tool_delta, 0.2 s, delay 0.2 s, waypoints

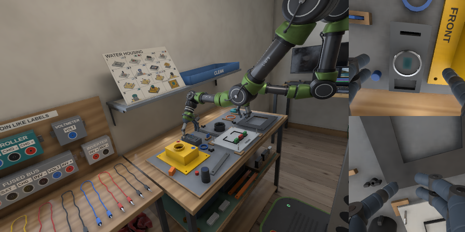R 433 500 1125, 0 100 0, 52 0 -85, 23, tips 0 -21 145, 12 20 147, -12 20 146. L 31 500 982, 0 100 0, -75 0 -66, 104, tips 0 61 146, 12 -60 147, -12 -60 146. Base. Camera 586, -5 35 94, 99 16 0

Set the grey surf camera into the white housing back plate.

R500499500500500500499t500501500i500499500m500499500 L499501519500500500489t500494500i500507500m500507500 B500500499
